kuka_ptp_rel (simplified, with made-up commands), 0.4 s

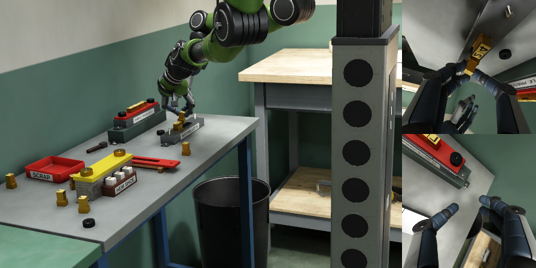R joints 16 1 86 26 -88 25, 542 -297 111, 56 -9 -82, 50 -75 43, 37, tips 0 -28 145, 12 27 147, -12 26 146. L joints -41 4 73 -26 -38 -91, 458 -141 77, 8 -56 -83, 94 31 -12, 5, tips 0 13 145, 12 -13 147, -12 -4 146. Torso joints 833. Base. Camera -311 1343 519, 41 -86 -30, -91 -41 -6

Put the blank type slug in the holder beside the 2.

R: GRIP(37.0)
L: PTP_REL {A1 0.66, A2 0.29, A3 -0.88, A4 1.69, A5 0.39, A6 -1.27}
L: GRIP(0.0)
